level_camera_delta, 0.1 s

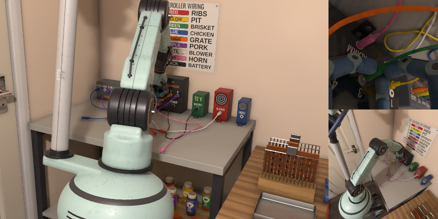R -35 448 1642, -14 91 38, -99 -16 2, 8, tips 0 -17 132, 8 5 131, -9 4 132. Base. Camera 529, 1 30 95, 100 -4 0

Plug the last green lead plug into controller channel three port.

R496492506509501499492t500514493i489493491m511495490 B500500500
